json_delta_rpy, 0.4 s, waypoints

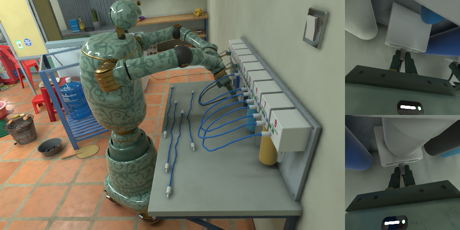R 657 -13 87, 51 -30 -80, 0 -94 35, 14. L 659 198 86, 50 -18 -85, 0 -98 20, 14. Base. Camera 449 -1087 664, -11 84 -53, 99 6 -11

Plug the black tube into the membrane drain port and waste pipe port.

{"right": {"position": {"x": -4.6, "y": 0.6, "z": -0.8}, "rotation": {"roll": -0.1, "pitch": 0.7, "yaw": 0.0}, "grip": 0.24}, "left": {"position": {"x": -3.3, "y": -0.3, "z": 1.2}, "rotation": {"roll": -0.4, "pitch": 0.3, "yaw": -0.5}, "grip": 0.24}, "base": {"forward": -1.3, "left": -0.1, "turn_left": 0.0}}
